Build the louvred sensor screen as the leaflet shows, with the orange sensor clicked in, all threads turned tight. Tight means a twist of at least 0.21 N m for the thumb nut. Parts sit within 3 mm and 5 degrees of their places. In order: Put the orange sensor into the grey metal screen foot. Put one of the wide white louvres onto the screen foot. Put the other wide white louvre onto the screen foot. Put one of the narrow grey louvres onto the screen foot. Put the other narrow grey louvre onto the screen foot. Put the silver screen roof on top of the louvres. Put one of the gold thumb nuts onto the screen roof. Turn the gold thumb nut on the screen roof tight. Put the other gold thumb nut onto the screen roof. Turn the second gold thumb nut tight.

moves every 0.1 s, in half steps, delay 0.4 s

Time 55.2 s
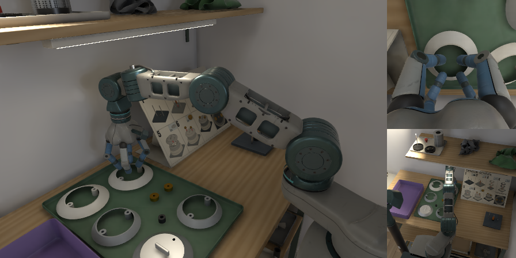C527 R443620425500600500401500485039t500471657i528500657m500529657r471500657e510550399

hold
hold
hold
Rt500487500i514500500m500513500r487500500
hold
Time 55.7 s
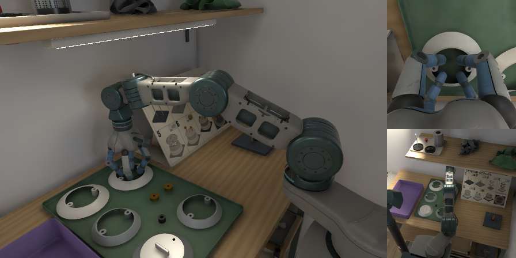C527 R443626426500600500401500485039t500471657i528500657m500529657r471500657e510552399

hold
Ri505500500
Rt500496501m500504501r496500501
Rt500496501i504500501m500505501r495500501
R500488500t500495501i505500501
R500462500m500506501r494500501
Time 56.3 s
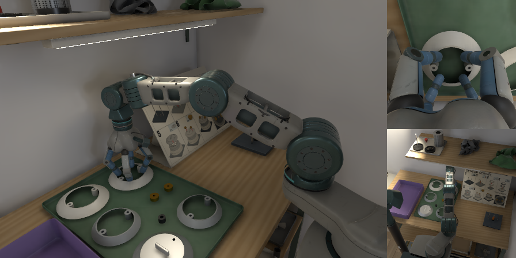C527 R443626426500600500401500485059t500461657i539500657m500539656r461500657e510552399

R509438495t500494501i506500501
R527428490m500507502r493500502e529460496
R552432483t500493502i507500502e557450497
R575446476i508500502m500508502r492500502
R592462469500502500500t500492502m500509502
R599476465i509500501r491500501
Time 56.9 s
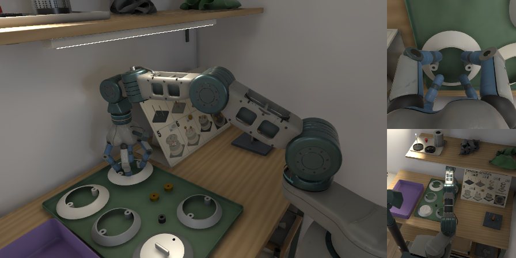C527 R444619425500600500401500485060t500460657i539500657m500539657r461500657e511548399

R603484468t500491501i510500501m500510501
R605488476r490500501
R607488488t500490501i511500501m500511501
R607486502m500512502r489500502
R605484514499502498500t500489501i512500502
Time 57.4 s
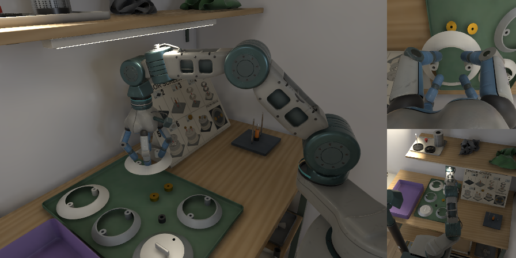C527 R466606418499600501401499485060t500460657i539500657m500539657r461500657e538529395

R601484528m500513502r488500502
R597482541i513500502
R592482553t500488502m500514502r487500502
R586482563i514500502m500515502
R578482570499502498500t500487502i515500502r486500502
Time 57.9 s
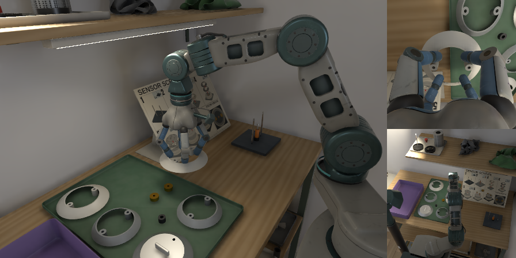C527 R492603417499600501401499486060t500460657i539500657m500539657r460500657e558521393

R573482574m500516502e538504516
R571480578t500486502i516500502r485500502e534508518
R571482578m500517502
R571484578t500485502i517500502r484500502
R572488580m500518502
